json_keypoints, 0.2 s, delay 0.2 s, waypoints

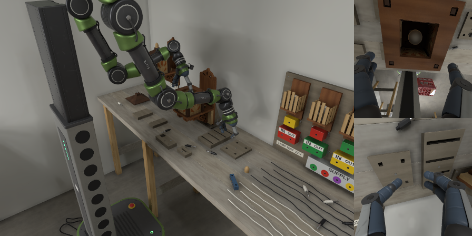R 600 -296 903, 18 19 -97, -1 98 19, 45, tips 0 -32 145, 12 31 146, -12 31 147. L 519 3 1088, 1 -3 -100, 0 -100 3, 126, tips 0 83 141, 12 -82 142, -12 -82 142. Base. Camera -338 -1136 1711, 50 71 -50, 81 -59 -3
{"right": {"points": [578.4, -318.7, 1019.3, 599.9, -327.8, 897.1, 599.5, -263.7, 909.8], "thumb": [0.0, -31.8, 145.4], "index": [11.5, 30.7, 146.3], "middle": [-11.5, 30.7, 146.6]}, "left": {"points": [517.8, 6.2, 1207.9, 519.1, -69.9, 1089.8, 519.5, 76.1, 1086.1], "thumb": [0.0, 82.6, 141.2], "index": [11.5, -82.2, 141.5], "middle": [-11.5, -82.3, 141.6]}, "base": [0.0, 0.0, 0.000]}

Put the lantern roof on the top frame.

{"right": {"points": [577.6, -318.4, 1019.4, 599.2, -327.5, 897.3, 598.8, -263.5, 909.8], "thumb": [0.0, -31.9, 145.3], "index": [11.5, 30.8, 146.3], "middle": [-11.5, 30.9, 146.5]}, "left": {"points": [454.7, 89.5, 1197.9, 456.1, 20.0, 1079.7, 456.4, 152.8, 1076.2], "thumb": [0.0, 62.3, 145.5], "index": [11.5, -63.4, 146.5], "middle": [-11.5, -63.0, 146.7]}, "base": [0.0, -0.1, 0.000]}
